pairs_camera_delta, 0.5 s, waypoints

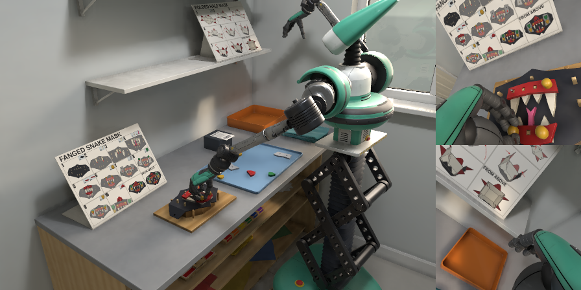R 411 -590 1979, 2 92 40, -78 -23 58, 96, tips 15 -12 123, 21 106 124, 4 106 125, -13 107 122, -28 104 102. L -62 198 1418, 2 91 42, 99 4 -13, 7, tips 15 -34 124, 24 -55 125, 7 -57 125, -10 -43 56, -22 -41 51. Base. Camera 827, -2 -92 -40

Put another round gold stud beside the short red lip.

R: position x=-1 y=+0 z=+0 | L: position x=+0 y=+2 z=+0 rotation rx=-0.1 ry=+0.0 rz=-0.1 grip=+5 thumb thumb_x=+0 thumb_y=+3 thumb_z=+0 index index_x=+0 index_y=-4 index_z=+0 middle middle_x=+0 middle_y=-3 middle_z=+1 ring ring_x=+0 ring_y=+0 ring_z=+0 little little_x=+1 little_y=+0 little_z=+1 | base forward=+0 left=+0 turn_left=+0.0
